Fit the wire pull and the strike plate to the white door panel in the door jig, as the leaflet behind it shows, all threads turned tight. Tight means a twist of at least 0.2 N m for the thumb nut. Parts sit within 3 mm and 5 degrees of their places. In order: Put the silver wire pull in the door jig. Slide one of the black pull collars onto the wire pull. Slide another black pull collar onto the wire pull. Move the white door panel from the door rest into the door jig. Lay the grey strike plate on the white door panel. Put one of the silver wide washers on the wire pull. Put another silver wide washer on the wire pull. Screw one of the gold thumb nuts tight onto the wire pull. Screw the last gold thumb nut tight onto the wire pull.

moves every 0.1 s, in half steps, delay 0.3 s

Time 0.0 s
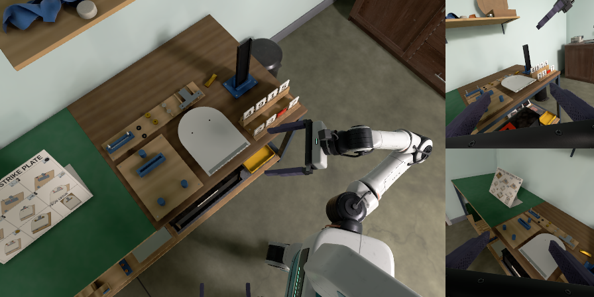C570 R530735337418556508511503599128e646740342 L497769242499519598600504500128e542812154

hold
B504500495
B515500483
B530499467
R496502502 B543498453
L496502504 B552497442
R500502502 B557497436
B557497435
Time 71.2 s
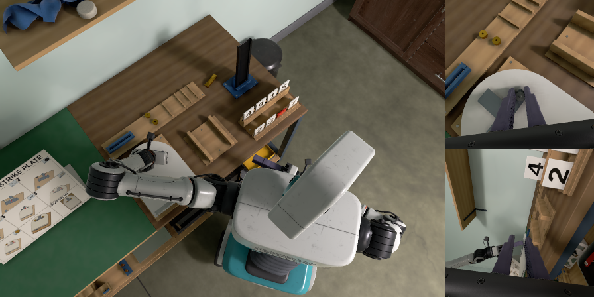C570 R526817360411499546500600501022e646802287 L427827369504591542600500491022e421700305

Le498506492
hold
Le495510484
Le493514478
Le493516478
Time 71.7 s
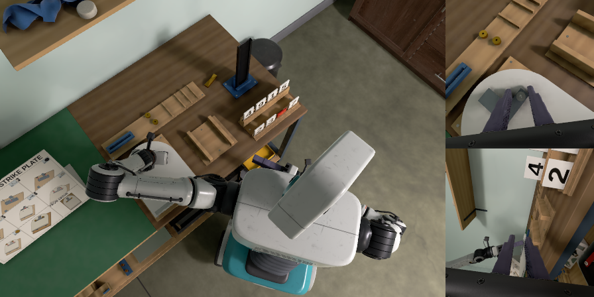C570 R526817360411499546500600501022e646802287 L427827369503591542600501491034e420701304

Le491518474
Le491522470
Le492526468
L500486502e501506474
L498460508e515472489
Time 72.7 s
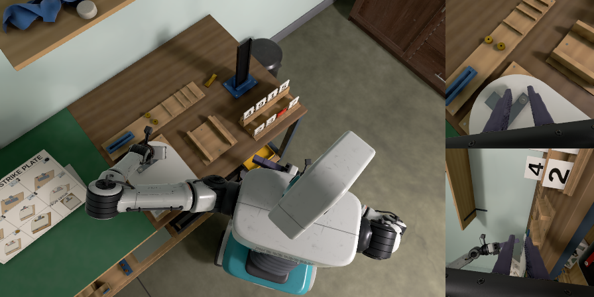C570 R526817360411499546500600501022e646802287 L426820372502592540600499496034e420703294

L477506565486466495500
L477506565486466495500
L475506565486468495500
L477508565486468495500
L477508565486466495500
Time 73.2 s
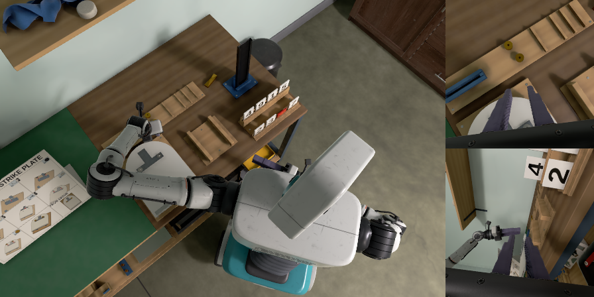C570 R526817360411499546500600501022e646802287 L419821390497596526596495528034e415712309

L477512561486466495500
L479518559486468495500
L481524557488468495500
L481530553488468497500
L484530543488474497500
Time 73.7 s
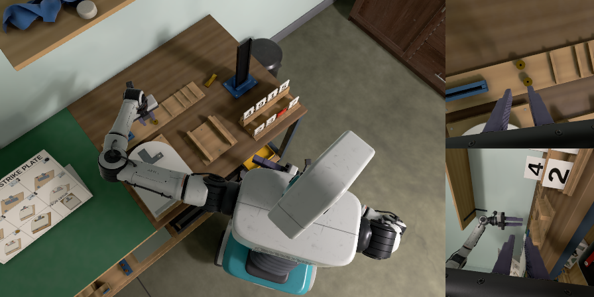C570 R526817360411499546500600501022e646802287 L413824408497599511582496557034e414732326

L488526531492480498500
L493516520496488502500
L496506510
hold
hold
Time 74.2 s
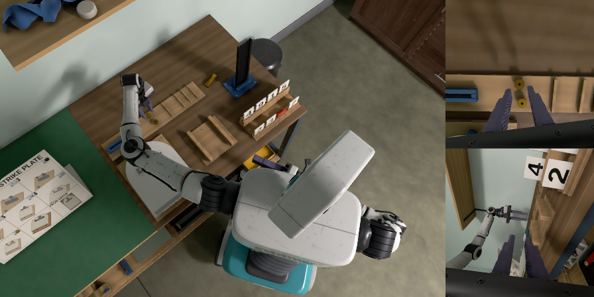C570 R526817360411499546500600501022e646802287 L410831419501600500565499576034e423754345

hold
hold
L496510502500508500500
L492522504500514500500
L494526504500512500500
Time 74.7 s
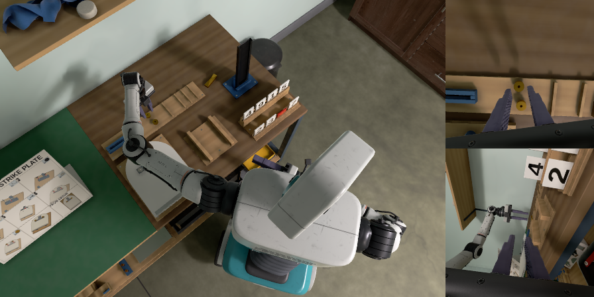C570 R526817360411499546500600501022e646802287 L409831420500600500564500577034e425755347

L496522504500508500500
L498522502
L500520500
L500514500
hold
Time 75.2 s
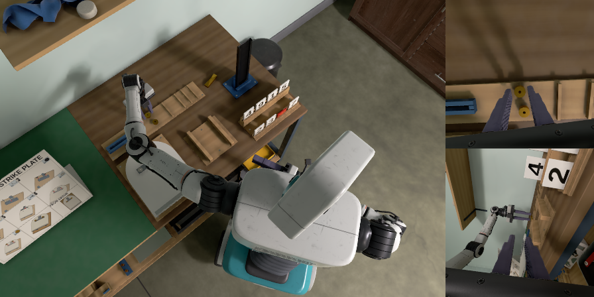C570 R526817360411499546500600501022e646802287 L408837420500600500571500571034e426758349

hold
hold
L500500500500500500466
hold
hold
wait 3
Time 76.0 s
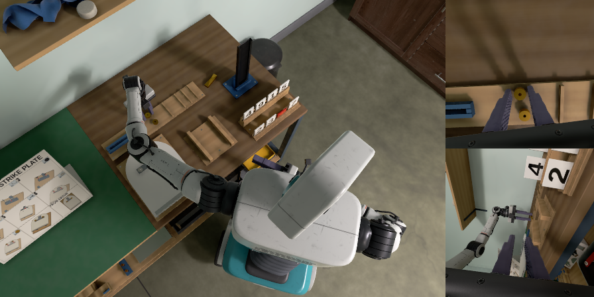C570 R526817360411499546500600501022e646802287 L408839420500600500571500570034e427759349

L500482500500498500500
L500454500500496500500
L500432498502486500500
L502422492500474500500
L507436476500466498500
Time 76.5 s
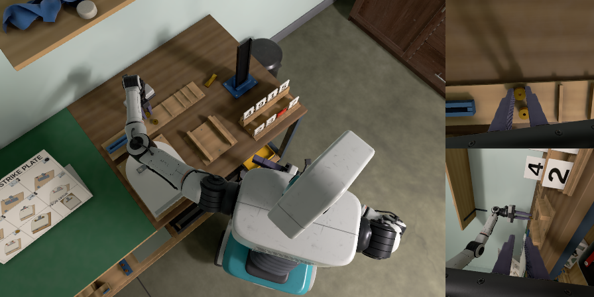C570 R526817360411499546500600501022e646802287 L408836420500600500570501571023e427758349

L516462453500462498500
L523482433500462498500
L530494421498462498500
L532500415498462498500
L532500413498462498500e485416437
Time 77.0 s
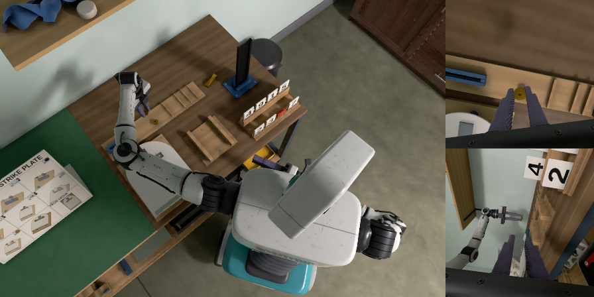C570 R526817360411499546500600501022e646802287 L411821411499600501544499590023e417745336

L532500413498462498500
L532502413500462498500
L530504415500462498500
L528506417498464498500
L525510429498470498500
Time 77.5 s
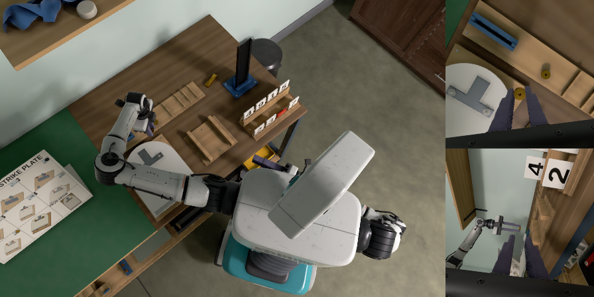C570 R526817360411499546500600501022e646802287 L419821390499600501513500599023e413726322

L521510447498476498500
L512506469498460498500
L505502486500426500500
L500500498500402500500
L500500500500394500500e502498504
